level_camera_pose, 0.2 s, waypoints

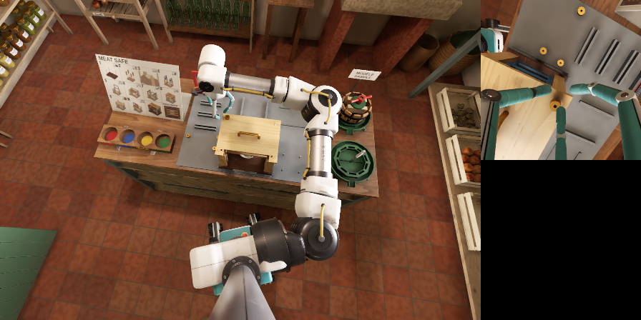R -94 825 539, -1 100 0, 21 0 98, 33, tips 0 -23 199, 20 11 199, -20 11 199. Base. Camera 1072, 0 93 36, 100 0 0
R476706385499600500521500598033t500500500i500500500m500500500 B500500500

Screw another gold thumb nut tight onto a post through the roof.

R464715385499600500467500594033
